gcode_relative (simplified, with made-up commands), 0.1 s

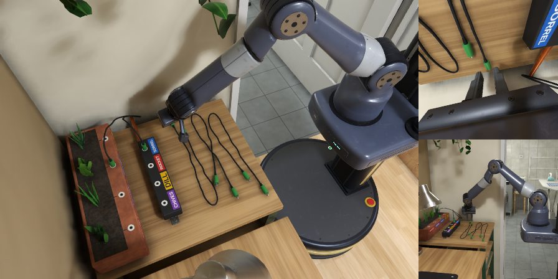R 600 -220 51, 7 -48 -88, 99 13 0, 23. Base. Camera 740 435 906, -21 -52 -83, -92 39 0

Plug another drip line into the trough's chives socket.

G91 G1 X-0.1 Y-1.4 Z-2.4
